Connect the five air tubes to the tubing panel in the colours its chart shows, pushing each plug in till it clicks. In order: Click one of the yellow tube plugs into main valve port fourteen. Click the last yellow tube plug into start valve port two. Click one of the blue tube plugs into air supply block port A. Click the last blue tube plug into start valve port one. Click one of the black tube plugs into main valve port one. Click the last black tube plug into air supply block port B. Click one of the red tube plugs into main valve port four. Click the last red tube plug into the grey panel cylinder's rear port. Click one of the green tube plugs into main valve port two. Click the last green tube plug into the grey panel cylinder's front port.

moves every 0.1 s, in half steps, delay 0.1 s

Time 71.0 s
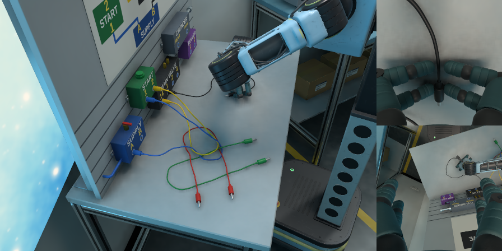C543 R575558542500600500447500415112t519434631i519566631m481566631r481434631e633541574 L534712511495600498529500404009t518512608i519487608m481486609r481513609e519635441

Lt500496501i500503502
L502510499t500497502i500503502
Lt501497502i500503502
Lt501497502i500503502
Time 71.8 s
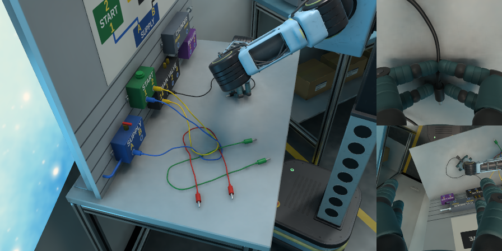C543 R575558542500600500447500415112t519434631i519566631m481566631r481434631e633541574 L535712511496600499529500404000t519506607i519492608m481486608r481514609e519635441

Lt499485486i500523475m500524474r500476474
Li500522477
L501504494
L499490493
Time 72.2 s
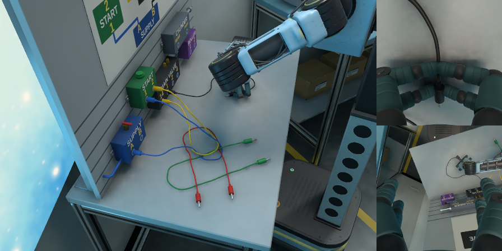C543 R575558542500600500447500415112t519434631i519566631m481566631r481434631e633541574 L534713511495600499530500404000t518504606i519494606m481488607r481512607e519635441

L495472486t500486487
L481448469500502503500
L465430446498506501500i500522475
L448424417500512500500
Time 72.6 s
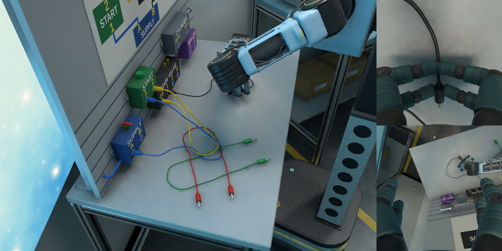C543 R575558542501600500447500415112t519434631i519566631m481566631r481434631e633541574 L532707507495600498529500404000t519504606i519494607m481488607r481512607e518633438

L436428392500518500500
L430436374500522500500
L433444365500524500500
L436450360497524500500
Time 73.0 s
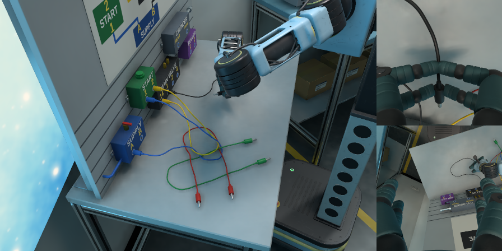C543 R575558542500600500447500415112t519434631i519566631m481566631r481434631e633541574 L521695489495600500518501402000t519504606i519494607m481488607r481512607e522621419

L444454356497526500500
L451456353497526500500
L457458351500526500500
L458464348498526501500
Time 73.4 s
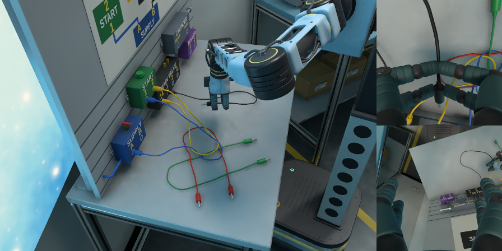C543 R575558542501600500447500415112t519434631i519566631m481566631r481434631e633541574 L511687464495600500503500400000t519504606i519494607m481488607r481512607e537609398

L451472353498526501500e595458449
L430488364498526501500
L409506386500526500500
L383528421498526501500
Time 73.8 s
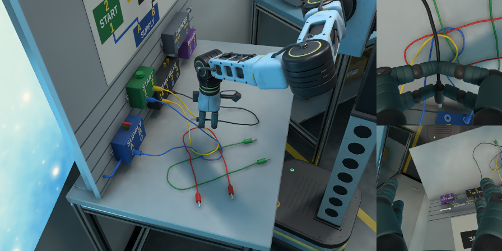C543 R575558542500600500447500415112t519434631i519566631m481566631r481434631e633541574 L501683439495600501487501401000t519504607i519494607m481488607r481512607e553600388

L368546458498524501500
L369556491498520501500
L380556512498516501500
L405546521497510502500t500485485
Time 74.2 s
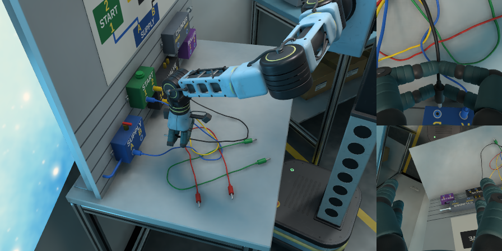C543 R575558542500600500447500415112t519434631i519566631m481566631r481434631e633541574 L478691431496600502474501404000t519504607i519494607m481488607r481512607e544605393

L430534521498506504500
L461520515
hold
hold
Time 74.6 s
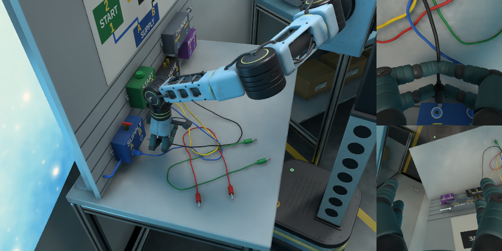C543 R575558542500600500447500415112t519434631i519566631m481566631r481434631e633541574 L467697433495600502470500405000t519505607i519494607m481488607r481512607e533611401

hold
hold
hold
hold
hold
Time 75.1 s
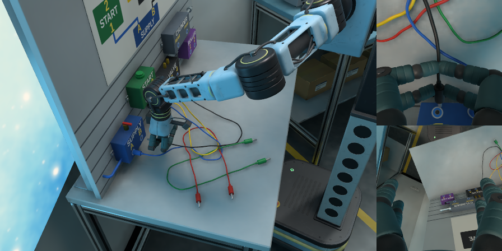C543 R575558542501600500447500415112t519434631i519566631m481566631r481434631e633541574 L466697434495600502470500405000t519505607i519494607m481488607r481512607e532611402

L504498502
hold
Lm500523475
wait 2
L501498502
L495500506500502503500
L489504509502502506500
L485504509
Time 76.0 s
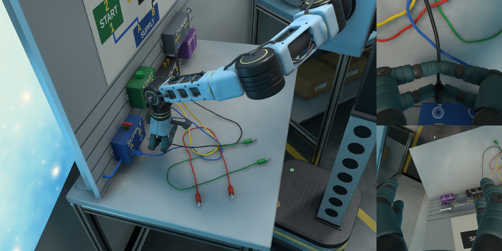C543 R575558542501600500447500415112t519434631i519566631m481566631r481434631e633541574 L466697434494600502470500405000t519505607i519494607m481488607r481512607e532611402

L483502508
L483498508
L483498508
L483498508
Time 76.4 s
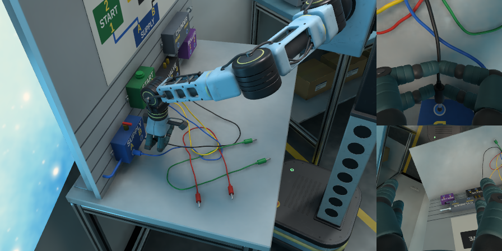C543 R575558542500600500447500415112t519434631i519566631m481566631r481434631e633541574 L463698436492600503469500405000t519505607i519494607m481488607r481512607e531612404

L481498508
L477498510
L475496510
L473496511
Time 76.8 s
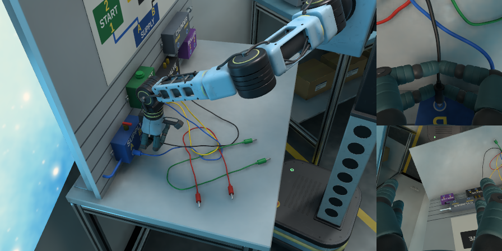C543 R575558542500600500447500415112t519434631i519566631m481566631r481434631e633541574 L459698437493600502469500405000t519505607i519494607m481488607r481512607e528614407

L475498510
L475498510
L475498510
L477500510
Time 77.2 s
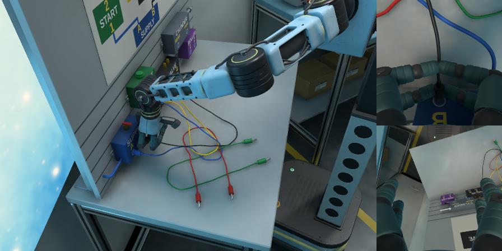C543 R576558541500600500447500415112t519434631i519566631m481566631r481434631e633541574 L457698437492600503469500405000t519505607i519494607m481488607r481512607e526615409

hold
L482500509500500500500
hold
hold
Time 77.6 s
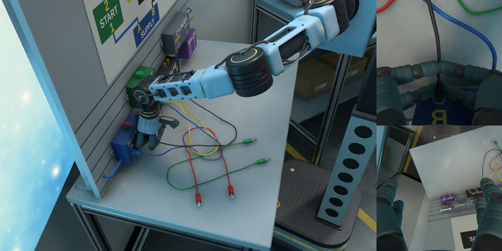C543 R577558541500600500447500415112t519434631i519566631m481566631r481434631e633541574 L456698437491600502469500405000t519505607i519494607m481488607r481512607e526615410

L492500506
L501500504
L505500504
L510500503
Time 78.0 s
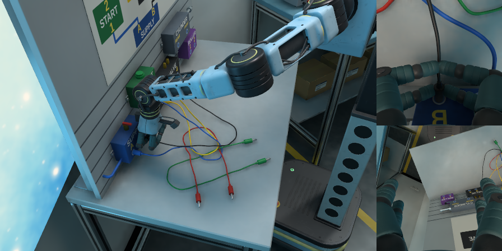C543 R576558541500600500447500415112t519434631i519566631m481566631r481434631e633541574 L457698437491600503469500405000t519505607i519494607m481489607r481512607e527615409

L510500503
hold
hold
hold
L505500504t500487486i500520478m500521478r500478478
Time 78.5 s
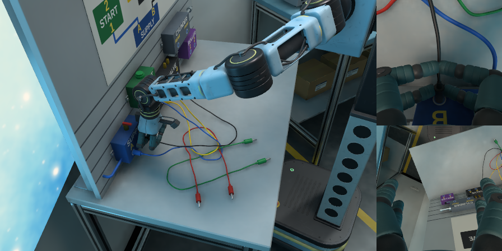C543 R575558542501600500447500415112t519434631i519566631m481566631r481434631e633541574 L457698437492600503469500405000t519505607i519494607m481489607r481512607e527614408

L502500503t500497494i500509491m500512490r500488490
L502498503t500511501i500492500m500497500r500503500
L507494502t500515502i500485502m500491502r500509502
L520482497t500516503i500483503m500490502r500509502
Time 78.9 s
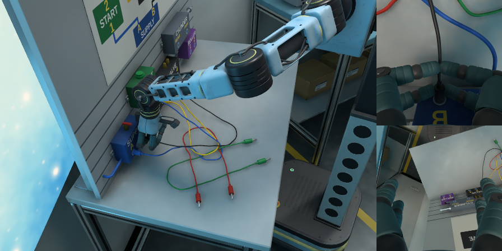C543 R575558542500600500447500415112t519434631i519566631m481566631r481434631e633541574 L457698437492600503469500405001t519510607i519492606m481487607r481514608e527614408

L538468491500498500500t500509502i500489503m500491502r500508502
L562448479499484498500t500503500m500496501r500504501
L585432472500466497500m500499500r500501500
L603418463500438497500t500499500i500501500m500501500r500499500
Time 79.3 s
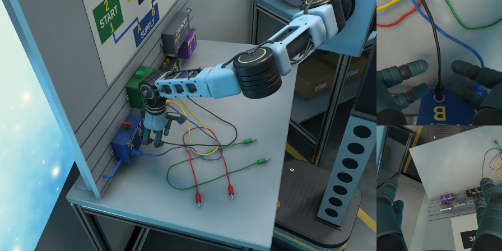C543 R575558542501600500447500415112t519434631i519566631m481566631r481434631e633541574 L464692435492600502474500403026t519521609i519479609m481478609r481522609e531611403

L615408459503416498500e597450427
L624408454503402498500e609458435
L627412449503396498500
L631422441502392496500
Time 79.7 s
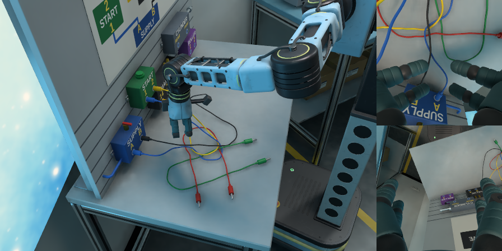C543 R575558542501600500447500415112t519434631i519566631m481566631r481434631e633541574 L483677428492600499523501403025t519521609i519480609m481479609r481521609e548603390

L630438432502392496500
L624480421502392496500
L612526416502392496500e612474491
L585578421502392496500e569490497
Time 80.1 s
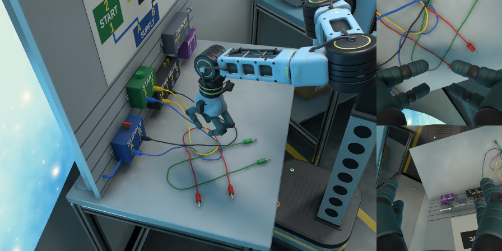C543 R575558542501600500447500415112t519434631i519566631m481566631r481434631e633541574 L505669416494600496577502436025t519521609i519480609m481479609r481521609e571596384

L558612432500394497500e520504500
L533626449499406496500e479514499
L517618464498420497500e459520499
L510592480499446498500i500499500e462520499
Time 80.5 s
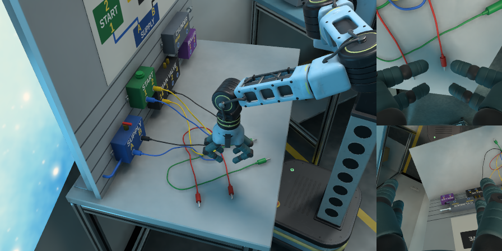C543 R575558541500600500447500415112t519434631i519566631m481566631r481434631e633541574 L515688404499600495600500492025t519521609i519480609m481479609r481521609e579595383

L505564491500470500500
L505534496
hold
L503502500498500501500
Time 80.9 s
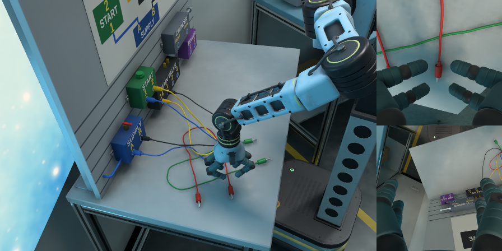C543 R575558542500600500447500415112t519434631i519566631m481566631r481434631e633541575 L515699402501600495599500511025t519521609i519479609m481479609r481521609e573598383

hold
hold
hold
L501510502500504500500
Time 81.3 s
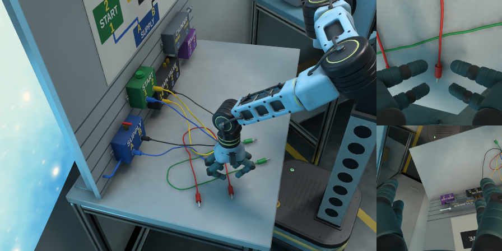C543 R575558542500600500447500415112t519434631i519566631m481566631r481434631e633541574 L515699402501600494599500511026t519521609i519479609m481479609r481521609e572598383

L502522499500508500500
L502538499500510500500
L502546499500510500500
L500548500
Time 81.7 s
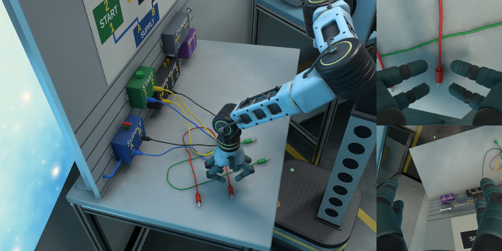C543 R575558542500600500447500415112t519434631i519566631m481566631r481434631e633541574 L515704402501600494600500507026t519521609i519479609m481479609r481521609e570599384

L501544502
L501534502
L503524500
hold
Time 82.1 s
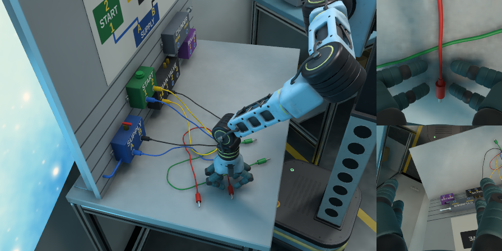C543 R575558542500600500447500415112t519434631i519566631m481566631r481434631e633541574 L515711402501600494600499505026t519521609i519479609m481479609r481521609e564601384

hold
Li500500501
Lt500501501
hold
Lt500496501i500504501m500505500r500495500
L503504500
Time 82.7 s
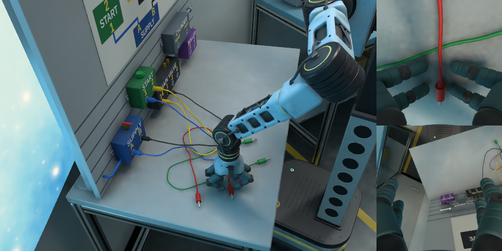C543 R575558542500600500447500415112t519434631i519566631m481566631r481434631e633541574 L515712402500600495600500505025t519520609i519479608m481479609r481521609e563601385

Lt500496501i500504501m500505500r500495500
L501506502t500496501i500504501m500505500r500495500
L500508500t500496501i500504501m500505500r500495500
L500508500t500496501i500504501m500505500r500495500
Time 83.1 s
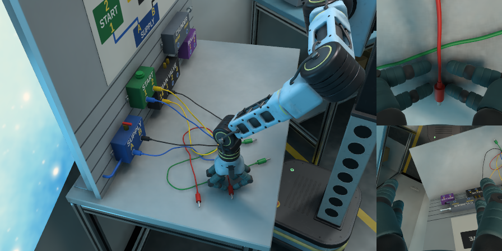C543 R575558542500600500447500415112t519434631i519566631m481566631r481434631e633541574 L515712402500600495600500505015t519515608i519484608m481485609r481516609e563601385

L500508500t500496501i500504501m500499500r500500499
Lt500496502i500504502m500499500r500501500
L500510500t500496502
Lt500497502i500503502
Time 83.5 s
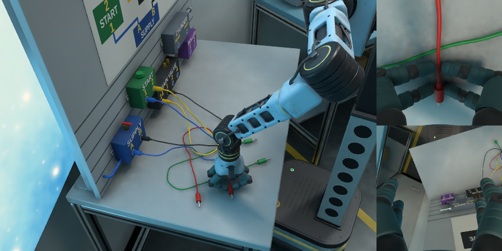C543 R575558542500600500447500415112t519434631i519566631m481566631r481434631e633541574 L515712402500600495600500505003t519509607i519489607m481486609r481514609e563601385

Lt500496501i500503501
hold
Lt500498499i500504498m500506497r500494497
Lt500491493i500515489m500517487r500483487
Lt500486486i500522478m500524476r500476476
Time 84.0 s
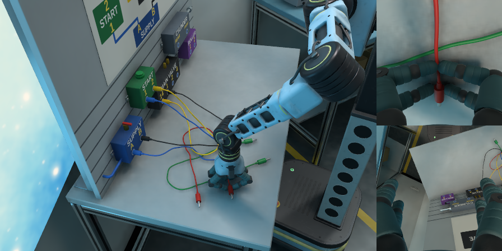C543 R575558542500600500447500415112t519434631i519566631m481566631r481434631e633541574 L515712402500600495600500505000t518506608i519491607m481487609r481513609e563601385

Lt500485485i500523475m500524473r500476473
Li500521477
L503502500t500487487i500520478m500523475r500477475
L502490503i500520479m500523476r500477476e510502497
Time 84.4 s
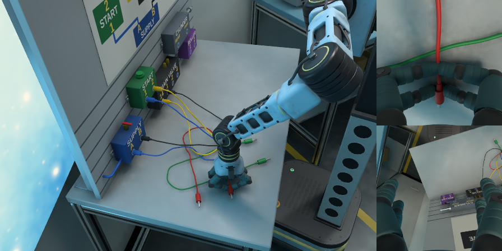C543 R575558542500600500447500415112t519434631i519566631m481566631r481434631e633541574 L515713402500600494600500505000t518504605i519494605m481488607r481512607e563602385

L503472513500502500500e524496494
L504450538501506502500
L507438568501514502500
L510438601500530500500
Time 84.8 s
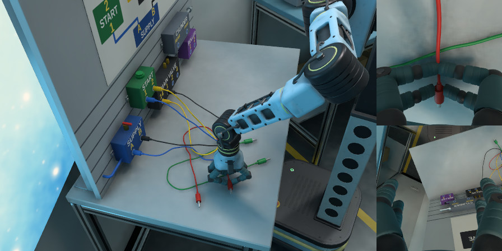C543 R575558541501600500447500415112t519434631i519566631m481566631r481434631e633541574 L515708405500600495600500503000t518504605i519494605m481488607r481512607e566601384

L511444625500544500500
L511454644499560498500e456510509
L511462651500568500500e439524517
L511470654502574499500
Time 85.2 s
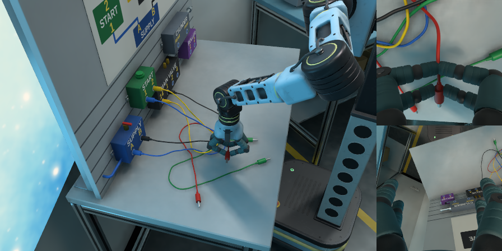C543 R575558542500600500447500415112t519434631i519566631m481566631r481434631e633541574 L517698427498600494597500475000t518504605i519494605m481488607r481512607e563600385

L512474653502576499500
L514476654502576499500
L514476654502576499500
L512478655502576499500
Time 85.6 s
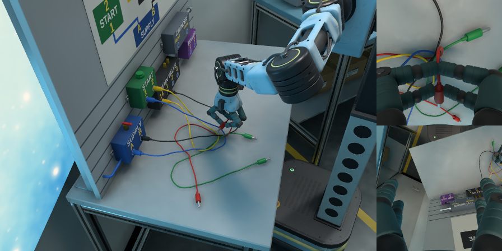C543 R575558542501600500447500415112t519434631i519566631m481566631r481434631e633541574 L518694454497600495576500435000t518504605i519494605m481488607r481512607e548606391

L509480655503576500500
L504482654503576500500e396528617
L495484653503576500500e406518627
L482490653500576500500
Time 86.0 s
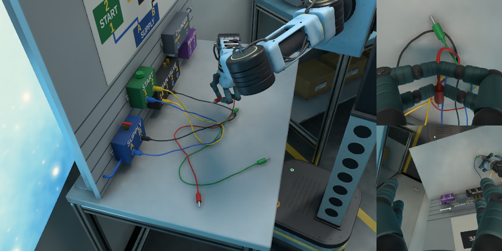C543 R575558542501600500447500415112t519434631i519566631m481566631r481434631e633541574 L519691481495600498538500408000t518504605i519494605m481488607r481512607e528612407

L467498650501576502500
L447508640503572500500
L426516626503568500500
L413526600503554500500
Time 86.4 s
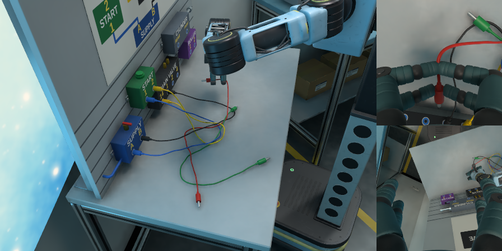C543 R575558542500600500447500415112t519434631i519566631m481566631r481434631e633541574 L512691507495600499494499400000t518504605i519494605m481488607r481512607e515615431

L409530576503542500500e490512581
L420528547504524502500e496510556
L437522526502512503500e498506540
L463512511
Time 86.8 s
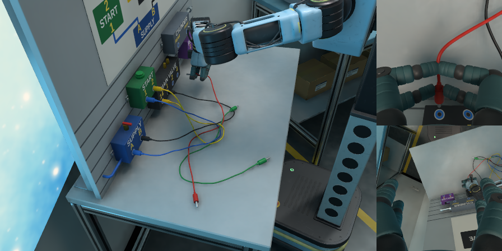C543 R575558542500600500447500415112t519434631i519566631m481566631r481434631e633541574 L497696520496600501470500405000t518504605i519494605m481488607r481512607e512617447

hold
L494500499
hold
hold
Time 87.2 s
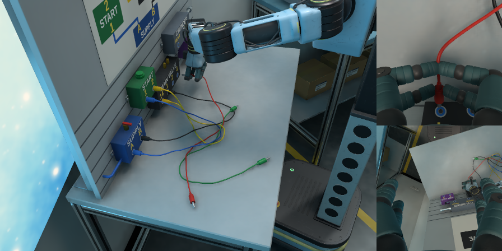C543 R575558542500600500447500415112t519434631i519566631m481566631r481434631e633541574 L494697521495600502469500405000t518504605i519494605m481488607r481512607e512618449

hold
hold
L502500499
L493502501502502503500
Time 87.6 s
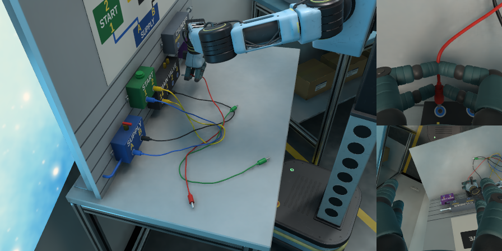C543 R575558542501600500447500415112t519434631i519566631m481566631r481434631e633541574 L494697521495600502469500405000t518504605i519494605m481488607r481512607e512618449

L483504501502504506500
L477502503
L481502505
L484500505501500502500
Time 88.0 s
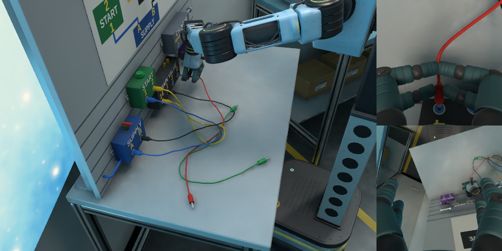C543 R575558542500600500447500415112t519434631i519566631m481566631r481434631e633541574 L490698521492600503468500405000t518504605i519494605m481488607r481512607e512618449

L486498505
L492498503
L497498502
hold
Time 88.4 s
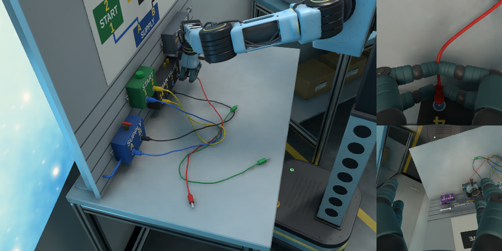C543 R575558542500600500447500415112t519434631i519566631m481566631r481434631e633541574 L488698522492600503468500405000t518504605i519494605m481488607r481512607e512618451

hold
hold
L492498503
L485498504
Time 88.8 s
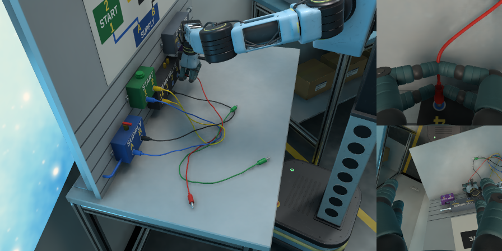C543 R575558542500600500447500415112t519434631i519566631m481566631r481434631e633541574 L488698522492600503468500405000t518504605i519494605m481488607r481512607e512618451

L479498506
L478500507
L478498507
L473498508
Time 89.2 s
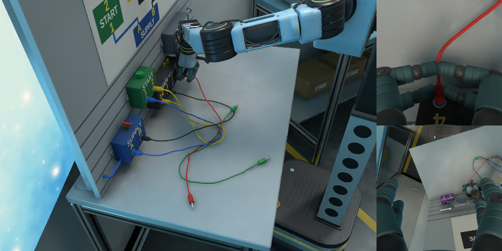C543 R576558542500600500447500415112t519434631i519566631m481566631r481434631e633541574 L486698523492600503468500405000t518504605i519494605m481488607r481512607e512619452

L473500508
L478502507
hold
hold
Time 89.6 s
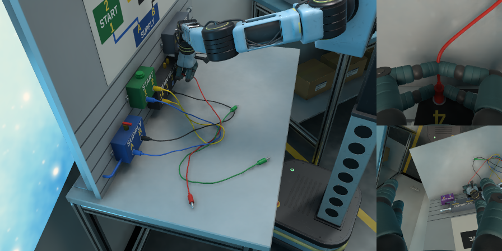C543 R577558541500600500447500415112t519434631i519566631m481566631r481434631e633541574 L485698523491600503468500405000t519504605i519494605m481488607r481512607e513619453

hold
L488500504
L497500500
L504500499
L508500497
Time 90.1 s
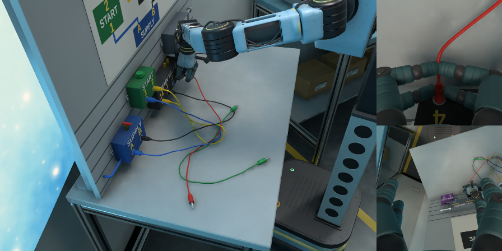C543 R576558541500600500447500415112t519434631i519566631m481566631r481434631e633541574 L485698523491600504468500405000t519504605i519494605m481488607r481512607e513619453

L509500498
hold
hold
hold
